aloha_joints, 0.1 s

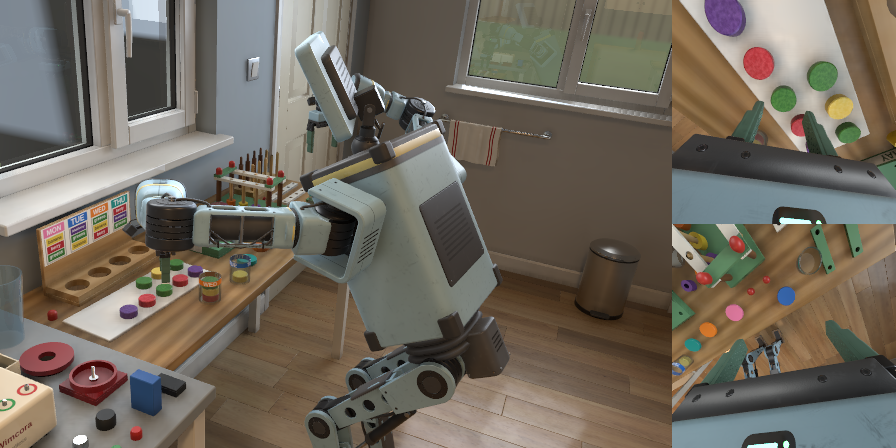R joints 156 62 -106 96 -73 103 -136, 493 -391 275, 0 0 -100, -18 -98 0, 110. L joints 131 54 -107 102 -87 79 -84, 523 304 69, 0 1 -100, 76 -65 0, 55. Torso joints 338. Base. Camera -514 1306 832, 44 -81 -39, -86 -51 9
[2.282, 0.937, -1.875, 1.779, -1.522, 1.380, -1.461, 0.50, 2.725, 1.086, -1.844, 1.682, -1.273, 1.799, -2.370, 1.00, 0.338, 0.000, 0.000, 0.000]

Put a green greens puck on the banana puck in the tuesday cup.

[2.265, 0.935, -1.879, 1.775, -1.535, 1.365, -1.460, 0.50, 2.725, 1.086, -1.844, 1.682, -1.273, 1.798, -2.370, 1.00, 0.338, 0.000, 0.000, 0.000]
